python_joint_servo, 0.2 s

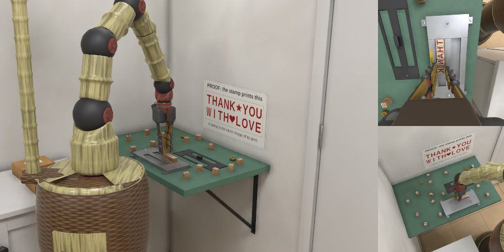R joints 20 13 36 98 0 33 119, 508 -176 59, -1 0 -100, -65 76 1, 21. Torso joints 257. Camera -1448 -416 723, 96 7 -28, 7 -100 1
arm.servo_j([0.354, 0.228, 0.621, 1.714, -0.002, 0.581, 2.081])
arm.gripper.move(0.021)
torso.move(0.257)

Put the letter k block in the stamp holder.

arm.servo_j([0.356, 0.240, 0.633, 1.712, -0.002, 0.556, 2.079])
arm.gripper.move(0.010)
